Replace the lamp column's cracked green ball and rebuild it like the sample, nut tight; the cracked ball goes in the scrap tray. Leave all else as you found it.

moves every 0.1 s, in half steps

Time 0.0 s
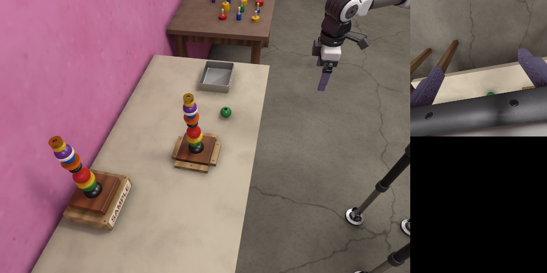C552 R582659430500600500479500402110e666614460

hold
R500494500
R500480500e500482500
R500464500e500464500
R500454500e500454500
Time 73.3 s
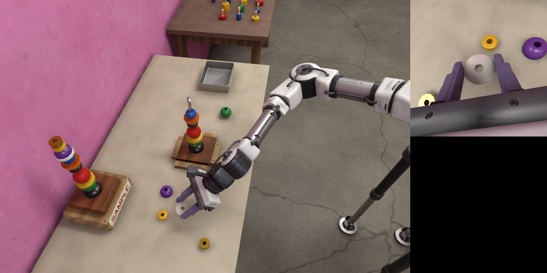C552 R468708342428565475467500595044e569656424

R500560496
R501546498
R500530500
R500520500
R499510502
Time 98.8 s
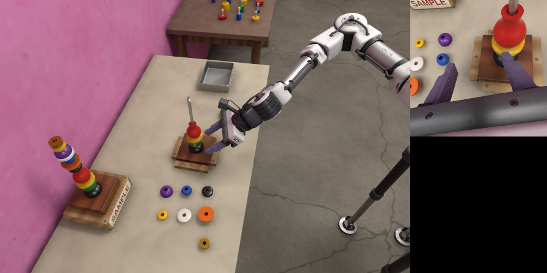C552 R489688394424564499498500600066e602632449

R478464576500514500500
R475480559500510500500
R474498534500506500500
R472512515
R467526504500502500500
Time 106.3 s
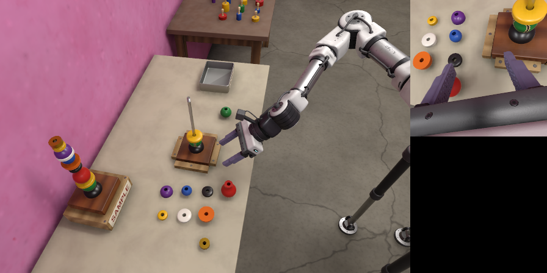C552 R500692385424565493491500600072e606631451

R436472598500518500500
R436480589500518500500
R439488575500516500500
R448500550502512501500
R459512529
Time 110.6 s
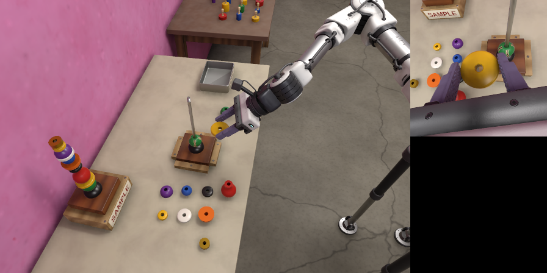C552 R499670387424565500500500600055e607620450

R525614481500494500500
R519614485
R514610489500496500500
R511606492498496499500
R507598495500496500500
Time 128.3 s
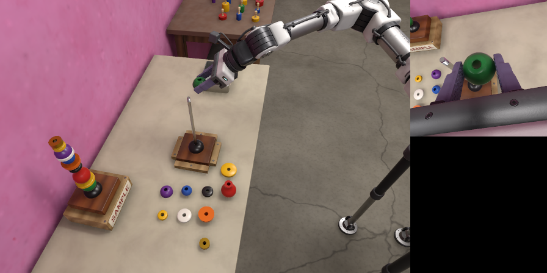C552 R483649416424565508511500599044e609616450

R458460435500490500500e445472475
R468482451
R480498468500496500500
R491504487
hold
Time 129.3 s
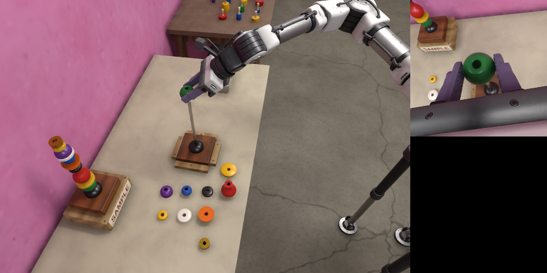C552 R475647405424565504506500600044e599614446

R500540500
R500560500
R500582500
R500596500
R500602500e496552503
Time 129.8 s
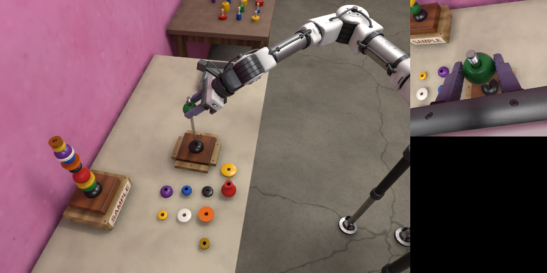C552 R476667405424565504505500600044e598624448

R500602500
R500600500
R500602500
R500600500
R500594500
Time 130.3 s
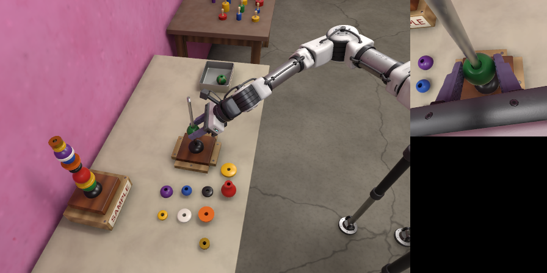C552 R476693404424565504505500600044e598640447

R502574501
R502554501
R500534500
R500524500
hold
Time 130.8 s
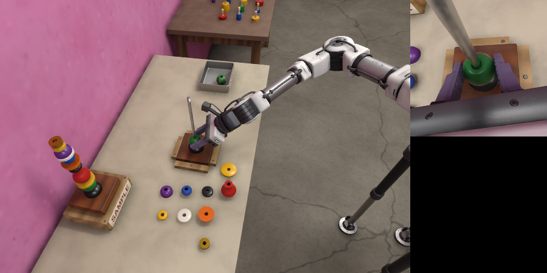C552 R476704404424565504505500600044e598649446

hold
hold
R500502500500500500514
hold
hold
hold
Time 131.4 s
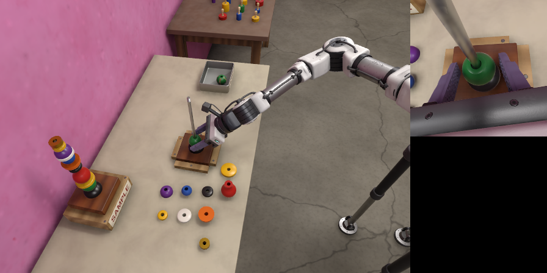C552 R476704404424565504505500600058e598649446

R500498500
hold
R500498500500500500504
R500500500
hold
hold
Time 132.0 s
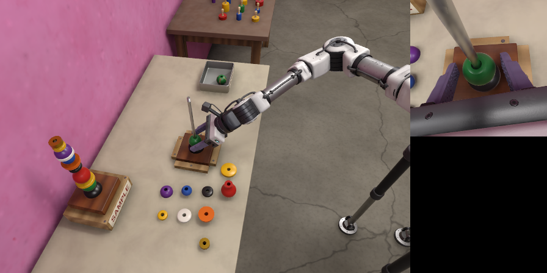C552 R476704404424565504505500600062e598649446

R518494500
R536488500
R549482500
R553482497500500500510
R549488491500498500500
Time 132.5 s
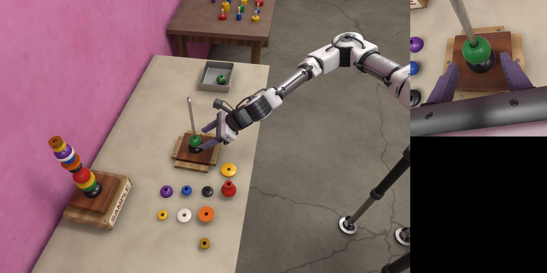C552 R486700404424565504505500600062e605648449

R546496485500496500500
R555508469500494500500
R569516456500492500500
R577524444500492500500e543532503
R578528441500490500500e541538498
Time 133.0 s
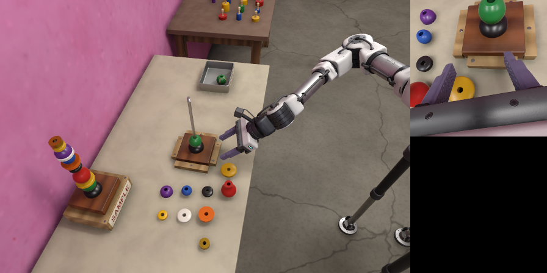C552 R503703393424564499499500600072e615651451

R569532441500492500500
R554532449500492500500
R533528460499494497500
R514524476499496497500
R504514488
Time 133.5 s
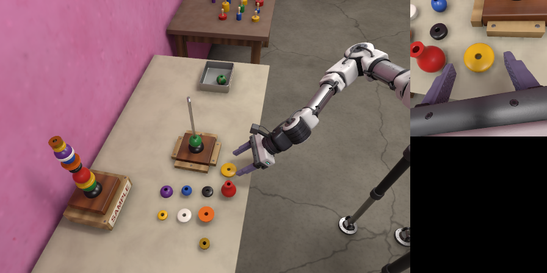C552 R513710383424565495494500600072e620659450

hold
R500500500
hold
R498502499
R489510499
R478518500
R470524498
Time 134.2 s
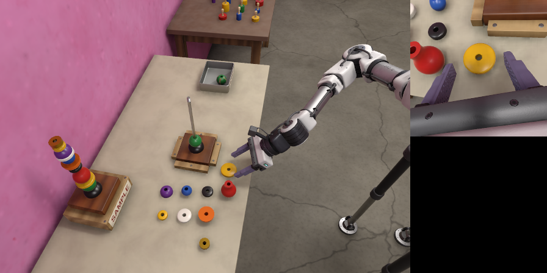C552 R510713383424565495494500600072e618660449

R468526498
R474522498
R481516497
hold
hold
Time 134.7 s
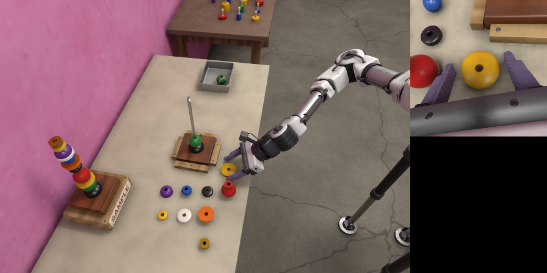C552 R505717382424565495494500600072e613663447

R500500500
R500500500500500500473
hold
R500500500
hold
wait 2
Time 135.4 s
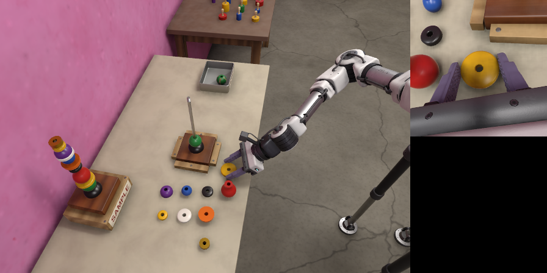C552 R505717382424565495494500600055e613663447

hold
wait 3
R500482500e504498502
R499460502e499482506
R496434503
R494414504500502500500
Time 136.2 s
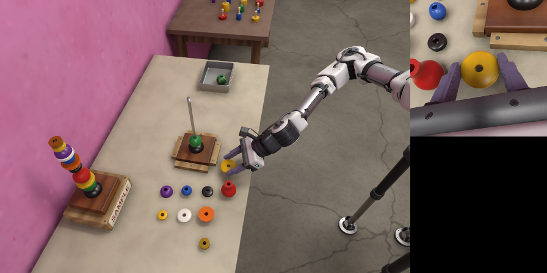C552 R504710383424565495494500600055e613659448

R490402506500504500500
R486398511500504500500
R481396515500504500500e487436509
R475398519500504500500
R472400522499504502500
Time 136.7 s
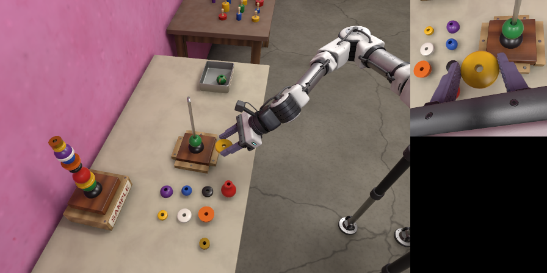C552 R500684386424565498497500600055e609642451

R467402526500504500500
R463404529500504500500
R458406531502504501500
R455410533501506503500
R451412536
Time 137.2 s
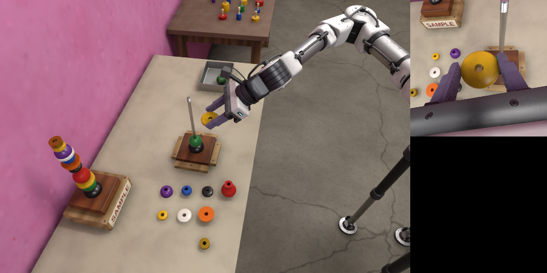C552 R490659394424565501501500600055e605625450

R449420540500504500500
R447428541500504500500
R454450535
R461472530499502502500
R474498521
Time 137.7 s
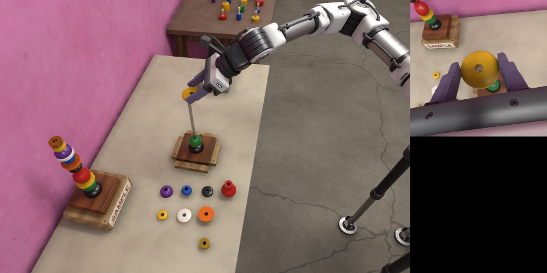C552 R478644403424565503504500600055e599618447

R485514513500502500500
R493514505
hold
hold
hold
R500508500
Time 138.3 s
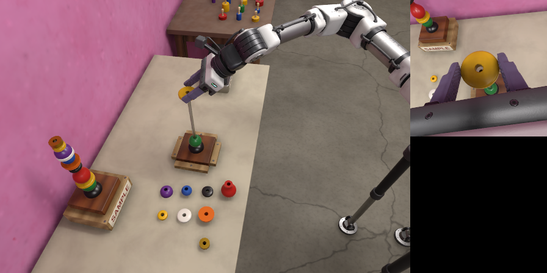C552 R476646405424565504505500600055e598619447

R500516500
R500522500
R500526500
R500542500
R500562500
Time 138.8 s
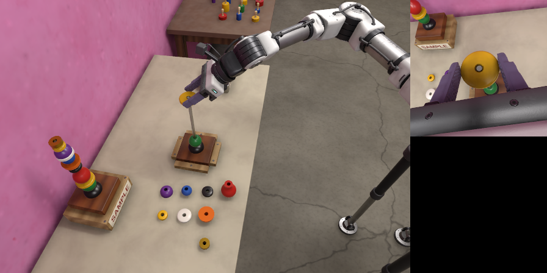C552 R476652405424565504505500600055e598623448

R500584500e501538503
R500598500e501548503
R500602500
R500602500
R502602501
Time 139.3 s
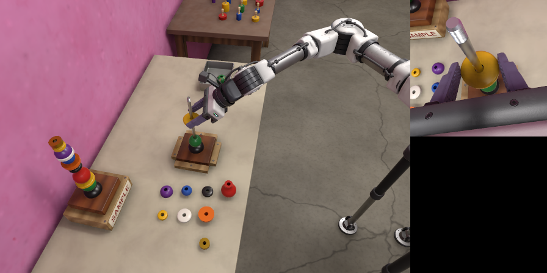C552 R476677405424565504505500600055e599636448

R502594501
R500576500
R500556500
R501538498
R500524500
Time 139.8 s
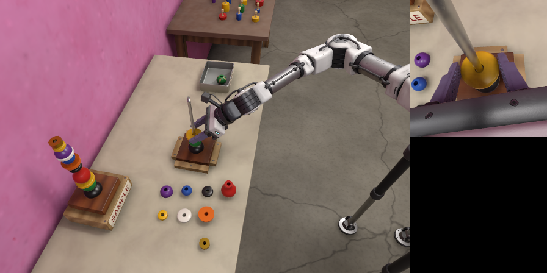C552 R476695404424565503505500600055e599648447

hold
hold
R500502500500500500513
R502502501500500500518
hold
